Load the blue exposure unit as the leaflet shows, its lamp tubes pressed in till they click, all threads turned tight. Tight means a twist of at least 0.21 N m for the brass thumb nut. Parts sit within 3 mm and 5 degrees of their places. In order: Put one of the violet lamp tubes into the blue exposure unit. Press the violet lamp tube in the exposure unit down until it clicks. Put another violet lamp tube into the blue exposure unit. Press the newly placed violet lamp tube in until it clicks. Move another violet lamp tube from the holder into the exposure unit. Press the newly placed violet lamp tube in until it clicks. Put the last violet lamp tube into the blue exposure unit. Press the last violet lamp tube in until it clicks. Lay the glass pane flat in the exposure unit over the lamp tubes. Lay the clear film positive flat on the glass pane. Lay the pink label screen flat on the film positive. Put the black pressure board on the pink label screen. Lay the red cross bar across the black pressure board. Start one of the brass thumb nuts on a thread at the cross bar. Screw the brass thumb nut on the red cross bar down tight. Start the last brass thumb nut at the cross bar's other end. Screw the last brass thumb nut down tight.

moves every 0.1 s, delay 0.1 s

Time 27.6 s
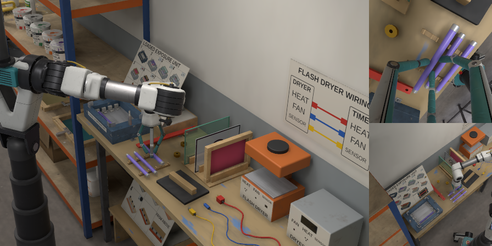C530 R474813732501600501416501446027t500492700i520516700m480516700e491711650

R484434522
R474446537e507504531
R467460548
R462473557
R460482561
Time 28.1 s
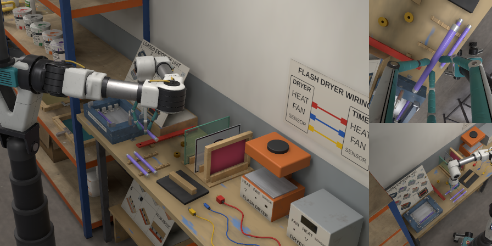C530 R466794744501600501416501446027t500492700i520516700m480516700e493712657

R458488562
R458492563
R458495563
R458496563
R458498563e481509570
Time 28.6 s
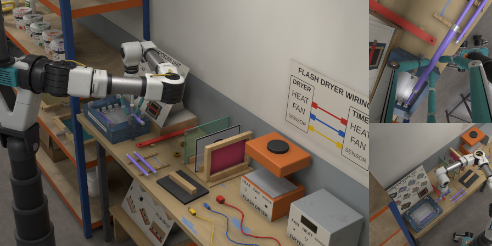C530 R450790769501600500416500445027t500492700i520516700m480516700e492719688

R458498563501500500500
R458500564
R458502563
R459509562
R461518559
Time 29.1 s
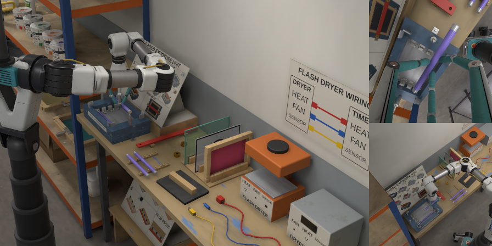C530 R434791794500600500416500445027t500492700i520516700m480516700e482723716

R468532550
R475544539
R484549524
R491545513
R496530505
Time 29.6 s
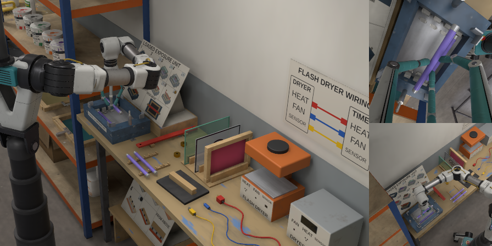C530 R424805811500600499416500445027t500492700i520516700m480516700e468729734

R498516501
hold
hold
hold
hold
hold
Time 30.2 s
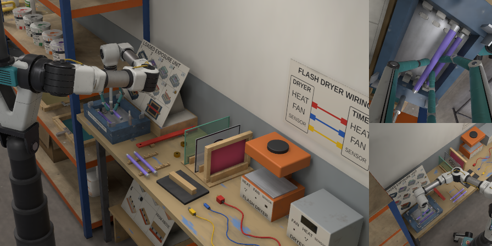C530 R423811812500600500416501445027t500492700i520516700m480516700e467732734

hold
hold
R499498498
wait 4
R498506501499500500500
R499512502
R498518501
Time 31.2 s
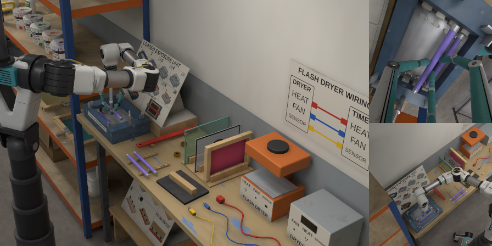C530 R423811812500600500416500445027t500492700i520516700m480516700e467732734

R499519501
R499517500
R499515499
R499511499
R499508499
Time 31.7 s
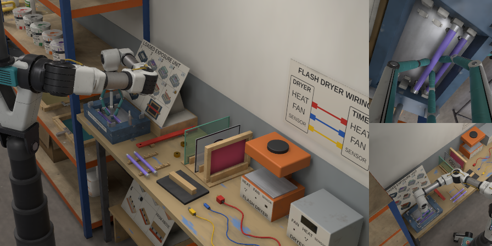C530 R423819813500600499416500445027t500492700i520516700m480516700e465736735

R499504500
hold
hold
hold
Rt500494500i511506500m489506500
Rt500490500i515508500m485508500
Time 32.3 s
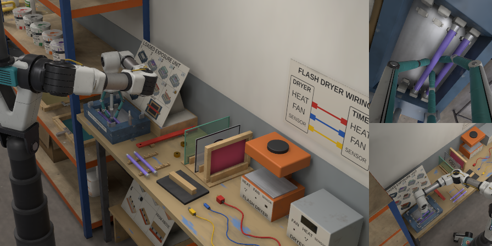C530 R423821813500600499416500445027t500492700i520516700m480516700e465737735

Rt500489500i515508500m485508500
Rt500496500i509504500m491504500
R498499499t500504500i501499500m499499500
Rt500506500i497496500m503495500
Ri495495500m505495500
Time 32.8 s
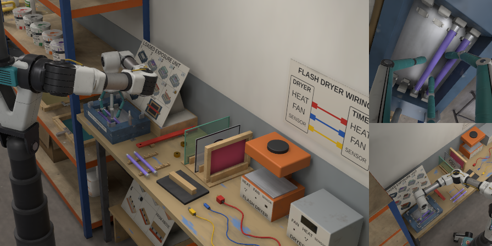C530 R424821813500600500416500445055t500484700i535523700m464523700e465737735

Rt500502500i497497500m503497500
Ri500499500
Rt500501500m499500500
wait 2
R499494499i501500500
R499490499500499500500
R500486500500498500500
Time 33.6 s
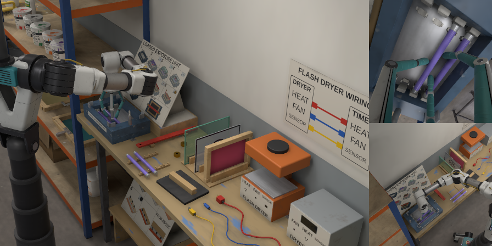C530 R423821812500600499416500445044t500489700i532519700m468519700e465737735

R502486502500496500500
R505489505500494500500
R507493506500493500500
R507498506500494500500
R504501504
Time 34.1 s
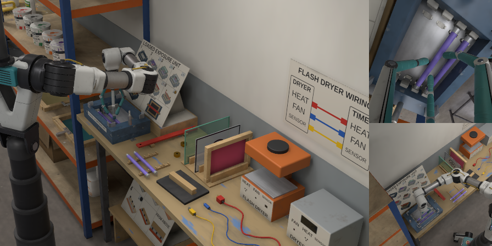C530 R425817814500600499420500440045t500489700i533519700m468519700e465734735

R502505502
R500508500
R499511499
R499514499m498500500
R499515499m497501501
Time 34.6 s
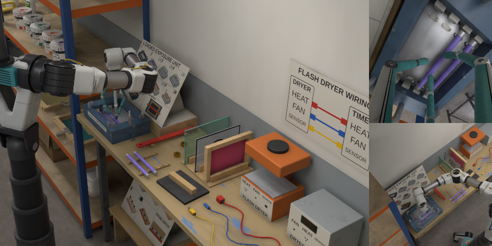C530 R426818815500600500421500438045t500489700i533519699m468519699e465735735

Ri499501502
Ri498502503m495503503
Ri497503504
R500514499500500498500i495503504
hold
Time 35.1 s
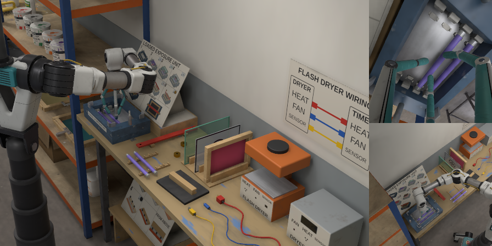C530 R426818815499600499421499438045t500489700i533519699m468518699e464735736

hold
R499499499t500488500i495497500m505497501
R499482498501499499500i490494500m509494501
R500460497501496499500i488493499m510494500
R502438495501490499500i499499499m505497499
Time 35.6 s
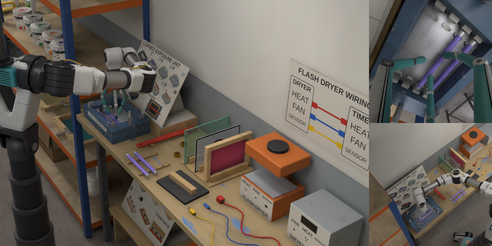C530 R426817815500600498422499438046t500479700i529517700m471517700e464734736

R505429487501476500500t500508497i492496497m507496497
R511433478500463500500t500501500i498499500m502499500
R519447467500452500500t500504499i494497499m506497499
R526461457499446500500t500510497i486492496m516491496
R531477449499444500500t500497501i500500501m500500501
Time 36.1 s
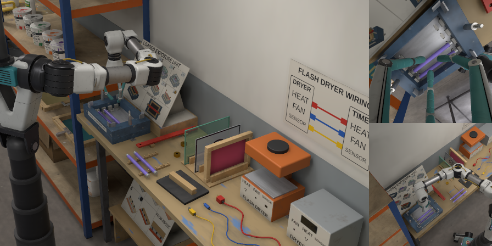C530 R430794810501600500447500415031t500480699i520512699m480511699e472723732

R533489444499443500500
R533499442499443501500
R532504441499443501500
R529507440499443500500
R527508439499443500500
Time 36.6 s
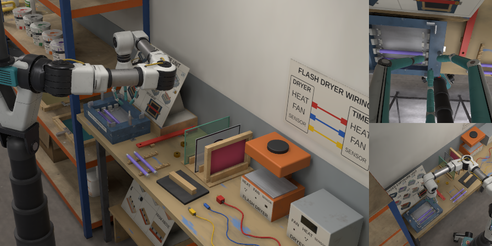C530 R443789789500600500521500402032t500478700i519511700m481511700e485719711

R523510438499442500500
R520511437499442500500
R516512437500442500500
R513513436500443501500
R511514435499443501500
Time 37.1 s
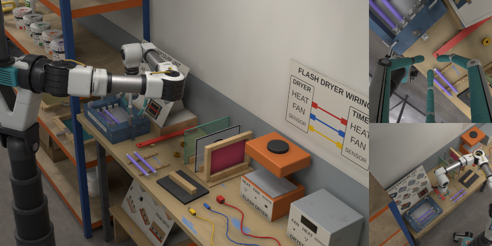C530 R453793765501600500584500446032t500478700i520511700m480511700e492717686

R509514435499443500500
R508516435499443500500
R507519436500444500500
R506526437500450500500
R506533442500459500500
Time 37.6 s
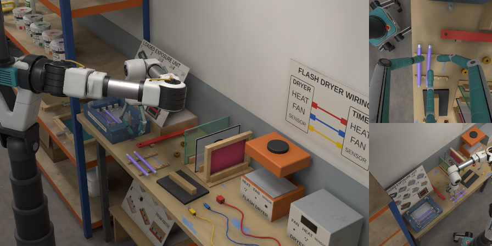C530 R458801737500600501596500527032t500477700i520511700m480511700e492711654

R504537455499473500500
R503537471499485500500
R500527486
R499515494
hold
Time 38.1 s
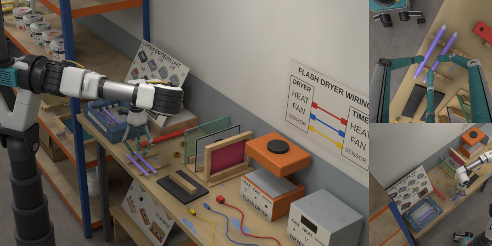C530 R460813723500600500584500555032t500477700i520511700m480511700e490709646

hold
hold
hold
R499506500
R499512500
R498520500
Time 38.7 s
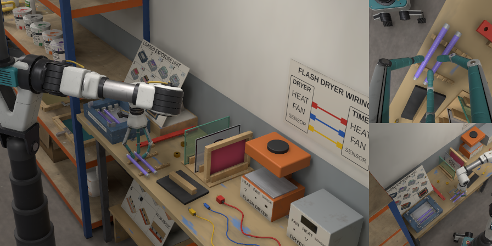C530 R460815722500600500584500555032t500477700i520511700m480511700e490709646

R498523500
R498522500
R499520499
R498516499
R498512499
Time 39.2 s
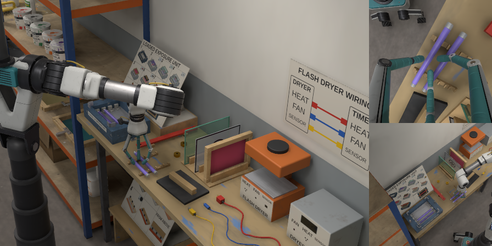C530 R460824723500600500584500555032t500477700i520511700m480511700e491712649

R496507498
R495504497
R495501497
hold
hold
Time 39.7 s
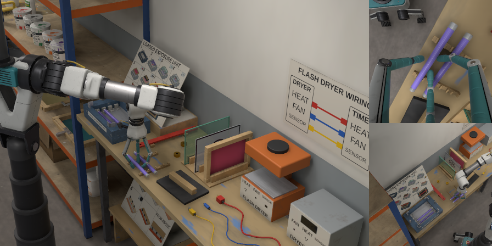C530 R459827722500600500584500555032t500477700i520511700m480511700e491713650

hold
Rt500513500
Rt500515499
Rt500516498
Rt500518495
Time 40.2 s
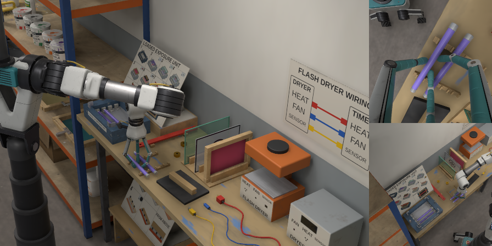C530 R459827722500600500584500555027t500488700i520513700m480513700e491713650

Rt500520493
Rt500519493i500497500
Ri499494499m501494499
Rt500516494
hold
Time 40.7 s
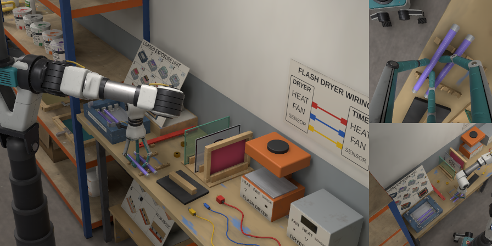C530 R458827721500600500584500555026t500492699i520516700m480516700e491713650

hold
R499497501
R498492500
R498479500
R498465499
R498449500
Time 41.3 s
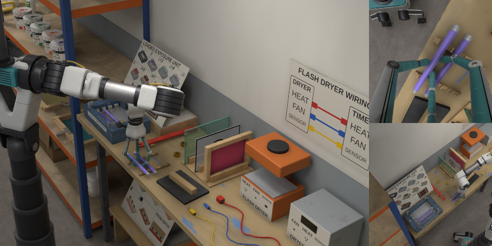C530 R458825722500600500584500555026t500493699i520517700m480517700e491713650

R497438503
R496434513501500499500
R495436525501500498500
R493447540502500497500
R491459553502500496500e511510547
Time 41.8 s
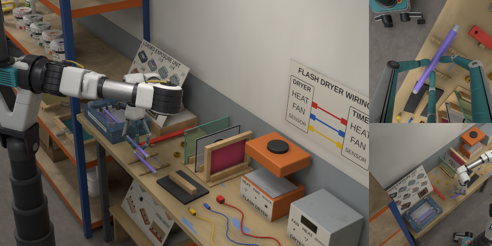C530 R457801726501600501584498555026t500493699i520517700m480517700e491708648

R490472563502500496500e511513562
R489481569502500495500e510512569
R488487571503500495500
R487491571503500495500
R485493571504500495500
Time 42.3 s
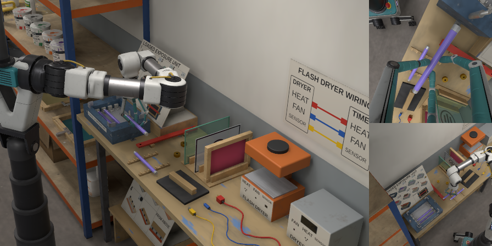C530 R454792751507600504583492555026t500493699i520517700m480517700e494713675

R484495571504500495500
R483497571504500495500
R483498570503500495500
R482499571503500495500
R482499571504500495500
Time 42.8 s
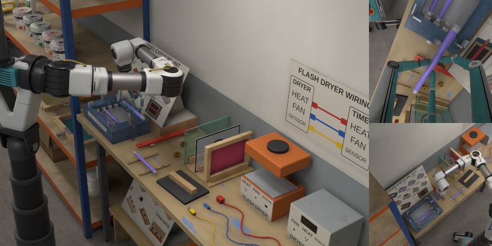C530 R450790777512599508583486554026t500493699i520517700m480517700e490717698

R482501570504500495500
R481503569504500495500
R479510566504500495500
R477520562504500496500
R477534549503500496500
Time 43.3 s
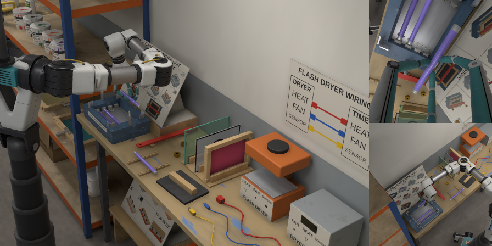C530 R443792805518598511582479554026t500493699i520517700m480517700e479719723

R478546535
R483549520
R489544510
R495529504
hold
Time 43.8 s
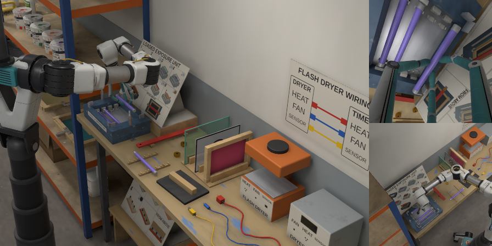C530 R436808820522597513581475553026t500493699i520517700m480517700e468726736

hold
hold
R498499499501500500500
hold
hold
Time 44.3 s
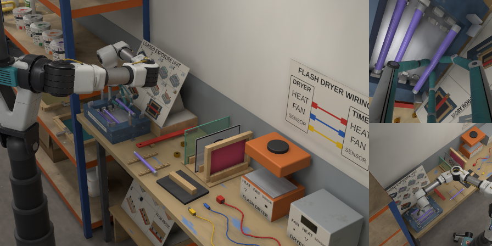C530 R436812820521597514581474553026t500493699i520517700m480517700e467728736

hold
R499505499500499500500
R498512498
R498518498
R498519498
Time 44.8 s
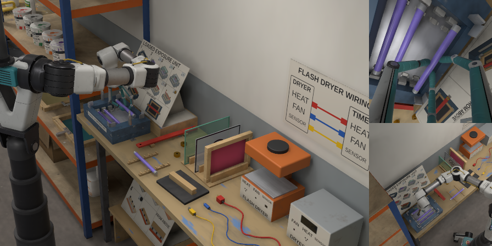C530 R436814820521597514581474553026t500493699i520517700m480517700e467729735

R498517499
R499515499
R499511499
R499508500
hold
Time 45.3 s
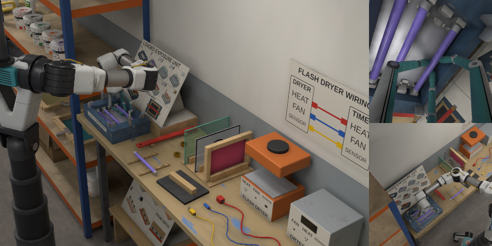C530 R435821820521597514581474553026t500493699i520517700m480517700e466732735

hold
hold
hold
R499499499t500492501i515509500m485509500
Rt500487502
Rt500484502i516509500m484509500
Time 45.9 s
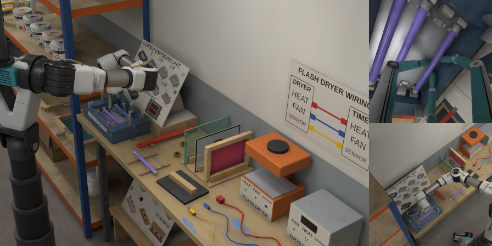C530 R435822820521597514581474553038t500491699i526521700m473520700e466732735

R499499499t500495501i510504499m489505499
Rt500501501
Rt500508501i502502500m496503500
Rt500512500i495499501m504502501
Rt500513498i489497501m511500501
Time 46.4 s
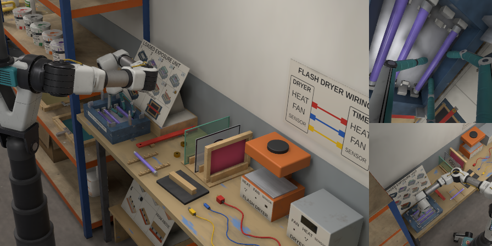C530 R435822820521597514581474553054t500491700i538525700m461524699e466733735

Rt500504499i485496501m516499501
Rt500496499i491497500m516498500
Rt500491499i501500500
Rt500492498i507501500m499498500
Rt500496500m486500500
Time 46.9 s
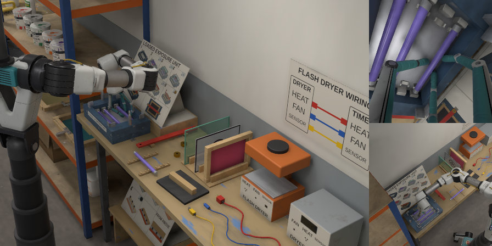C530 R436822820521597514581474553040t500487699i528522700m479521700e466733735

Rt500501501m483501500
R499497499t500503501i503499499m490500499
R500493497t500504501m498500499
R500490496500498500500
R498488495500497500500t500501500i501499500m501499500
